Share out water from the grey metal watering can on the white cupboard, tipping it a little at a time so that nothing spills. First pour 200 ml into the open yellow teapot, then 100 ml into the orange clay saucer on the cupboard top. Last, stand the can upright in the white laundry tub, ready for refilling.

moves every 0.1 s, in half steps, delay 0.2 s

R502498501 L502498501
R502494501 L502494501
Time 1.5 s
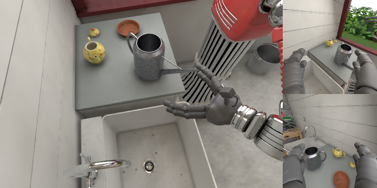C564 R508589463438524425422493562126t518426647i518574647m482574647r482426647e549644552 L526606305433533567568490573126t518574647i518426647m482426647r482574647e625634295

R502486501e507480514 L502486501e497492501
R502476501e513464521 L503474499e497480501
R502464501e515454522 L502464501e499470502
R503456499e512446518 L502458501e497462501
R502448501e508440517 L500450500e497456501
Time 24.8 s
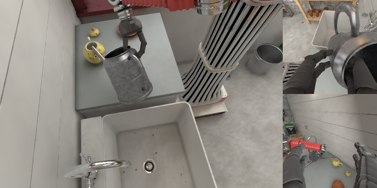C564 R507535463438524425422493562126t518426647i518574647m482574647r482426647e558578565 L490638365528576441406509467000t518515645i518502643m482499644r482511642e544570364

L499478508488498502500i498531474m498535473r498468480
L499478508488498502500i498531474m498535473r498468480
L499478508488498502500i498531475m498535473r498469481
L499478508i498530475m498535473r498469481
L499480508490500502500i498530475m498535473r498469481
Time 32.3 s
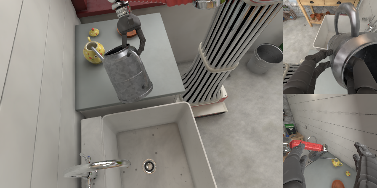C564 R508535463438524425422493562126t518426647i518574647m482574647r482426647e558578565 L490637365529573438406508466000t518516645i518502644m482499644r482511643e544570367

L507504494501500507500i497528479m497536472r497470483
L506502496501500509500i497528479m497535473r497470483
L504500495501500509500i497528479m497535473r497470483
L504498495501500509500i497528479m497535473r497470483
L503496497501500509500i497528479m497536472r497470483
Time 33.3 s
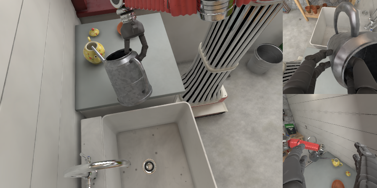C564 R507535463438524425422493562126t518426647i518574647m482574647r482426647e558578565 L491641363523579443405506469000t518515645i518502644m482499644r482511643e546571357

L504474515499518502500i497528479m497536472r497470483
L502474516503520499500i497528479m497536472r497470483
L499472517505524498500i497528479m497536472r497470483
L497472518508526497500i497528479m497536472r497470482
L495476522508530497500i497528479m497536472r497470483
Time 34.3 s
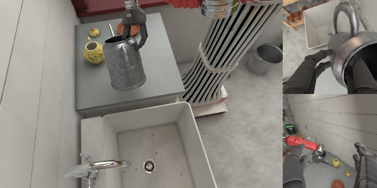C564 R507536463438524425422493562126t518426647i518574647m482574647r482426647e558578565 L489636373504583444403516516000t518515644i518502644m482499644r482511643e546565353

L499506522498524506500i497529479m497535472r497470482
L498506519496520505500i497529479m497535472r497470482
L499504517498514506500i497529479m497535472r497469482
L501500513498510506500i497529479m497535472r497470482
L501498509498506506500i497528479m497536472r497470482
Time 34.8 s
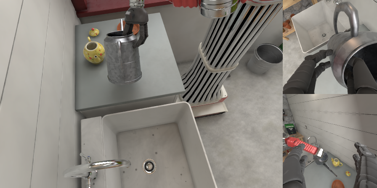C564 R507535463438524425422493562126t518426647i518574647m482574647r482426647e558578565 L487639379493582444408516535000t518515645i518502644m482499644r482511643e546566355

L501494507498502506500i497529479m497535472r497470482
L503490508498500506500i497529479m497535472r497470482
L503490508497500507500i497528479m497535472r497470482
L502490505497500507500i497529479m497535472r497469482
L503490503498500506500i497528479m497536472r497470482
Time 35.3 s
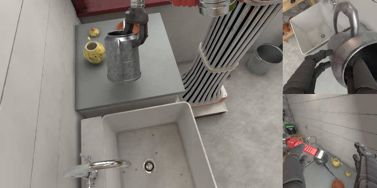C564 R507535463438524425422493562126t518426647i518574647m482574647r482426647e558578565 L487640380491581442409517538000t518515644i518502644m482499644r482511643e545567356

L503490503498500506500i497528479m497535472r497470482
Li497529479m497535472r497470482
Li497528479m497535472r497470482
Li497528479m497535472r497470482
L504490502i497528479m497535472r497470482
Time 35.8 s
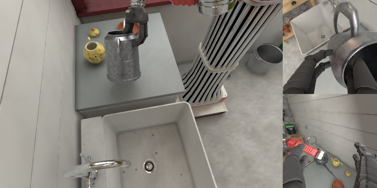C564 R507536463438524425422493562126t518426647i518574647m482574647r482426647e558578565 L487640380491580441409517538000t518515644i518501644m482499644r482511643e545567357

Li497528479m497535472r497470482
Li497528479m497535472r497470482
Lt501471482i497528479m497535472r497470482
Li497528479m497535472r497470482
L505492504i497528479m497535472r497470482
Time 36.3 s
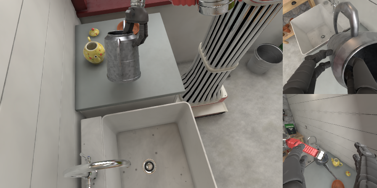C564 R507535463438524425422493562126t518426647i518574647m482574647r482426647e558578565 L487640380491580441409517538000t518515644i518501644m482499644r482511643e545567357

L507494505i497528479m497535472r497470482
L510496507i497528479m497535472r497470482
L511498509498500506500i497528479m497535472r497470482
L513500510i497528479m497535472r497470482
L515500511496500505500i497528479m497535472r497470482
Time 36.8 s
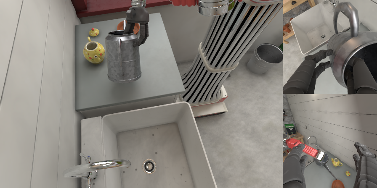C564 R507535463438524425422493562126t518426647i518574647m482574647r482426647e558578565 L488641381491580441409517537000t518515644i518501644m482499644r482511643e545567358

L512500512i497528479m497535472r497469482
L511498511496500505500i497528479m497535472r497470482
L507494509495498507500i497528479m497535472r497470482
L505492509495498507500i497528479m497535472r497470482
L503492508495500507500i497528479m497536472r497470482
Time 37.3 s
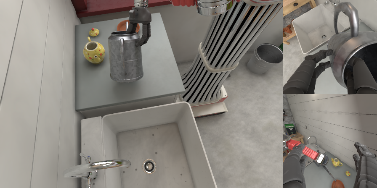C564 R507535463438524425422493562126t518426647i518574647m482574647r482426647e558578565 L490643383491578438409519536000t518515644i518501644m482499644r482511643e545569360

L503492508493500506500i497528479m497535472r497470482
L503492508493500506500i497528479m497535472r497470482
L502492510493500506500i497528479m497535472r497470482
L502492510i497528479m497535472r497470482
L504490511496500505500i497528479m497535472r497470482
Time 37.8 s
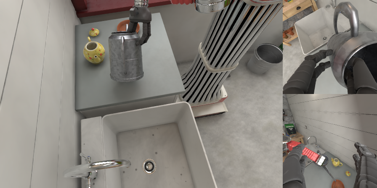C564 R508535463438524425422493562126t518426647i518574647m482574647r482426647e558578565 L490643385491575434409520535000t518515644i518502644m482499644r482511643e544570364

L503490508493498506500i497528480m497535473r497470483
L504492506493498506500i497528480m497535473r497470483
L503492508495500507500i497528479m497536472r497470482
L503492508495500507500i497528479m497535472r497470482
Li497528479m497535472r497470482
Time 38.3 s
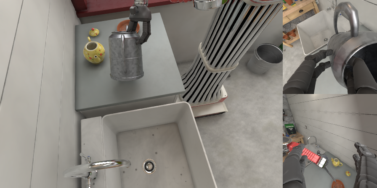C564 R507535463438524425422493562126t518426647i518574647m482574647r482426647e558578565 L491643386492572431409522534000t518515645i518502644m482499644r482511643e544570368

Li497528480m497535473r497470483
L503490503498500506500i497528480m497535473r497470483
Li497528480m497535473r497470483
L503492503i497528480m497536473r497470483
Li497528480m497536473r497470483
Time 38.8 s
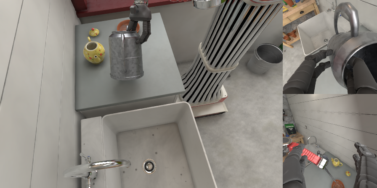C564 R507535463438524425422493562126t518426647i518574647m482574647r482426647e558578565 L491643387492571430408522534000t518515645i518502644m482499644r482511643e544571369

Lt501471481i497528479m497535472r497470482
Li497528479m497536472r497470482
Li497528479m497536472r497470482
Li497528480m497536473r497470483
Li497528480m497536473r497470483
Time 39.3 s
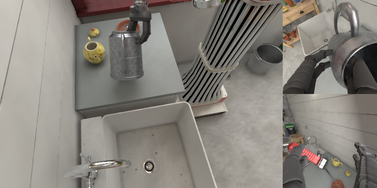C564 R507535463438524425422493562126t518426647i518574647m482574647r482426647e558578565 L491643387492571430408522534000t518515644i518502644m482499644r482511643e544571369

Li497528479m497536472r497470482
Li497528479m497536472r497470482
Li497528479m497536472r497470482
Li497528480m497536472r497470483
Li497528480m497536472r497470483
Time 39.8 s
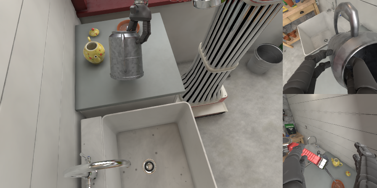C564 R507535463438524425422493562126t518426647i518574647m482574647r482426647e558578565 L491643387492571430408522534000t518515644i518502644m482499644r482511643e544571369

Li497528480m497536472r497470483
Li497528480m497536472r497470483
Li497528480m497536472r497470483
Li497528480m497536472r497470483
Li497528480m497536472r497470483
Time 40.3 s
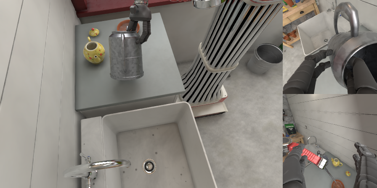C564 R508535463438524425422493562126t518426647i518574647m482574647r482426647e558578565 L491643387492571430408522534000t518515644i518502644m482499644r482511643e544571369

Li497528480m497536472r496470483
Li497528480m497536472r496470483
Li497528480m497536472r496470483
Li497528480m497536472r496470483
Li497528480m497536472r496470483
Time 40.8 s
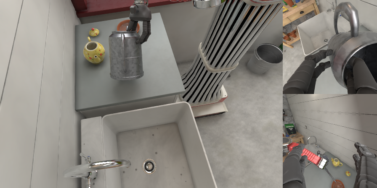C564 R508535463438524425422493562126t518426647i518574647m482574647r482426647e558578565 L491643387492571430408522534000t518515644i518502644m482499644r482511643e544571369

Li497528480m497536472r496470483
Li497528480m497536472r496470483
Li497528480m497536472r496470483
Li497528480m497536472r496470483
Li496528480m497536472r496470483
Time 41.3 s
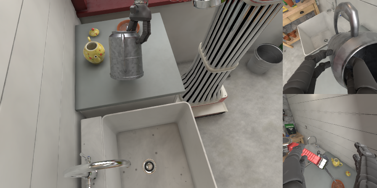C564 R508535463438524425422493562126t518426647i518574647m482574647r482426647e558578565 L491643387491571430408522534000t518515644i518502644m482499644r482511643e544571369

Li496528480m497536472r496470483
Li496528480m497536472r496470483
Li496528480m497536472r496470483
Li496528480m497536472r496470483
Li496528480m497536472r496470483
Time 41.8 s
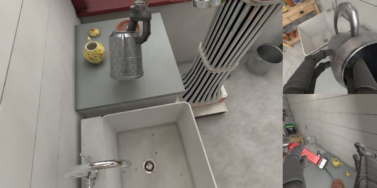C564 R508535463438524425422493562126t518426647i518574647m482574647r482426647e558578565 L491643387491571430408522534000t518515644i518502644m482499644r482511643e544571369

Li496527480m497536472r496470483
Li496527480m497536472r496470483
Li496527480m497536472r496470483
Li496528480m497536472r496470483
Li496528480m497536472r496470483
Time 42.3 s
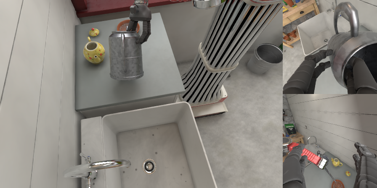C564 R508535463438524425422493562126t518426647i518574647m482574647r482426647e558578565 L491643387491571430408522534000t518515644i518502644m482499644r482511643e544571369

Li496527480m497536472r496470483
Li496527480m497536472r496470483
Li496527480m497536472r496470483
Li496527480m497536472r496470483
Li496527480m497536472r496470483
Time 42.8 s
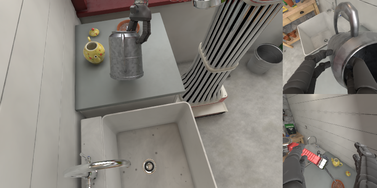C564 R508535463438524425422493562126t518426647i518574647m482574647r482426647e558578565 L491643387491571430408522534000t518515644i518502644m482499644r482511643e544571369

Li496527480m497536472r496470483
Li496527480m497536472r496470483
L503490499500500504500i496527480m497536472r496470483
Li496527480m497536472r496470483
L502490496502500505500i496527480m497536472r496470482
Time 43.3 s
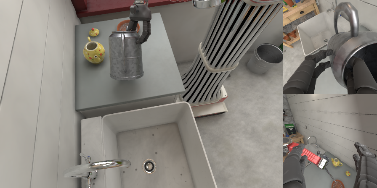C564 R508535463438524425422493562126t518426647i518574647m482574647r482426647e558578565 L491643387492571430408522534000t518515644i518502644m482499644r482511643e544571369

L502492494504500506500i496527480m497536472r496470482
L503490493507500505500i496527480m497536472r496470482
L503490493507500505500i496527480m497536472r496470482
L502490494507500505500i496527480m497536472r496470482
L503490493507500505500i496527480m497536472r496470482
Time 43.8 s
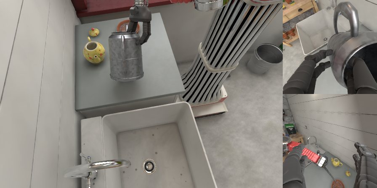C564 R508535463438524425422493562126t518426647i518574647m482574647r482426647e558578565 L490643385491574434409521535000t518515644i518501644m482499644r482511643e544570364

L503490493507500505500i496527480m497536472r496470482
L501490492508500506500i496527480m497536472r496470482
L502488494508500506500t502471481i496527480m497536472r496470482
L502486494507500505500i496528480m497536472r496470482
L502488494507500505500i496528480m497536472r496470482
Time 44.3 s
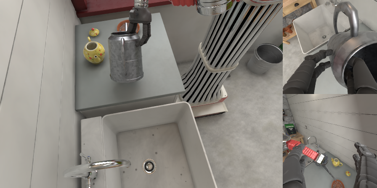C564 R508535463438524425422493562126t518426647i518574647m482574647r482426647e558578565 L490643382491579439408518536000t518515644i518501644m482499644r482511643e545568359

L502488496t501471481i496528480m497535472r496470482
L503488497504500506500i496528480m497535472r496469482
L503484497505500504500i496528480m497535472r496470482
L503484499505500504500i496528480m497535472r496470482
L502486501i496528480m497535472r496469482
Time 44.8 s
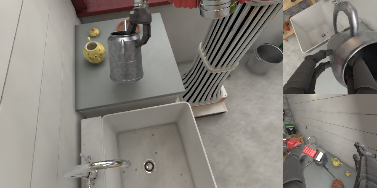C564 R507535463438524425422493562126t518426647i518574647m482574647r482426647e558578565 L490642381491582443408516537000t519515644i518501644m482499644r482511643e546567355

Li496528480m497535472r496469482
Li496528480m497535472r496469482
Li497528480m497535472r496469482
Li497528480m497535472r497469482
Li497528480m497535472r497469482
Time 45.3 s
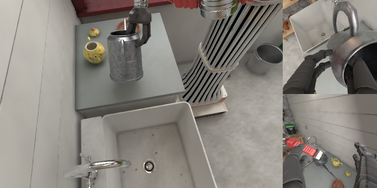C564 R508535463438524425422493562126t518426647i518574647m482574647r482426647e558578565 L490641381491583444408516537000t519515644i518501644m482499644r482511643e546567354

Li497528480m497535472r497469482
Li497528480m497535472r497469482
Li497528480m497535472r497469482
Li497528480m497535472r497469482
Li497528480m497535472r497469482
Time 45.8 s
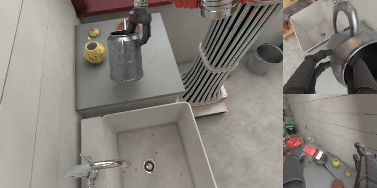C564 R508535463438524425422493562126t518426647i518574647m482574647r482426647e558578565 L490641381491582444408516537000t519515644i518501644m482499644r482511643e546567354

Li497528480m497535472r497469482
Li497528480m497535472r497469482
Li497528480m497535472r497469482
Li497528480m497535472r497469482
Li497528480m497535472r497469482
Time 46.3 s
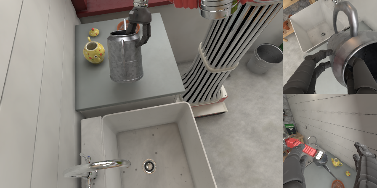C564 R508535463438524425422493562126t518426647i518574647m482574647r482426647e558578565 L490641381491582444408516537000t519515644i518501644m482499644r482511643e546567354

Li497528480m497535472r497469482
Li497528480m497535472r497469482
Li497528480m497535472r497469482
Li497528480m497535473r497469482
Li497528480m497535473r497469482
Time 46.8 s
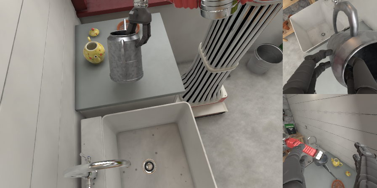C564 R508535463438524425422493562126t518426647i518574647m482574647r482426647e558578565 L490641381491582444408516537000t519515644i518501644m482499644r482511643e546567354

Li497528480m497535472r497469481
Li497528480m497535472r497469481
Li497528480m497535472r497469481
Li497528480m497535472r497469481
Li497528480m497535472r497469481
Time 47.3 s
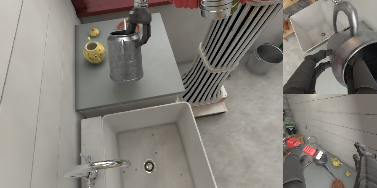C564 R508535463438524425422493562126t518426647i518574647m482574647r482426647e558578565 L490641381491582444408516537000t519515644i518501644m482499644r482511643e546567354

Li497528480m497535472r497469481
Li497528480m498535472r497469481
Li497528480m498535472r497469481
Li497528480m498535472r497469481
Li497528480m498535472r497469481
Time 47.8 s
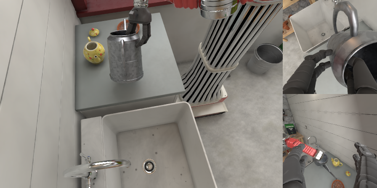C564 R508535463438524425422493562126t518426647i518574647m482574647r482426647e558578565 L490641381491582444408516537000t519515644i518501644m482499644r482511643e546567354

Li497528480m498535472r497469481
Li497528480m498535472r497469481
Li497528480m498535472r497469481
Li497528480m498535472r497469481
Li497528480m498535472r497469481
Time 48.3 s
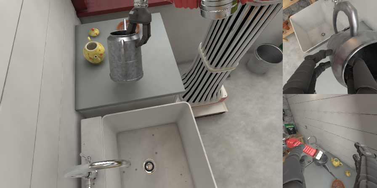C564 R508535463438524425422493562126t518426647i518574647m482574647r482426647e558578565 L490641381491582444408516537000t519515644i518501644m482499644r482511643e546567354

Li497528480m498535472r497469481
Li497528480m498535472r497469481
Li498528480m498535472r498469481
Li498528480m498535472r498469481
Li498528480m498535472r498469481
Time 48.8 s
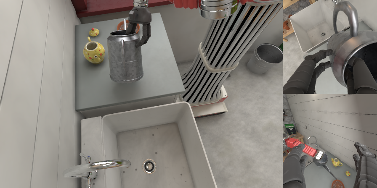C564 R508535463438524425422493562126t518426647i518574647m482574647r482426647e558578565 L490641381491582444408516537000t519515644i518501644m482499644r482511643e546567354

Li498528480m498535472r498469481
Li498528480m498535472r498469481
Lt500471481i498528480m498535472r498469481
Li498528480m498535472r498469481
Li498528480m498535472r498469481
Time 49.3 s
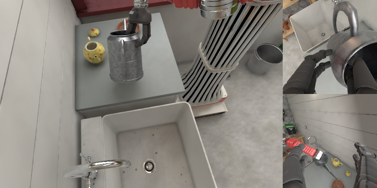C564 R508535463438524425422493562126t518426647i518574647m482574647r482426647e558578565 L490641381491582444408516537000t519515644i518501644m482499644r482511643e546567354

Li498528480m498535472r498469481
Li498528480m498535472r498469481
Li498528480m498535472r498469481
Li498528480m498535472r498469481
Li498528480m498535472r498469481
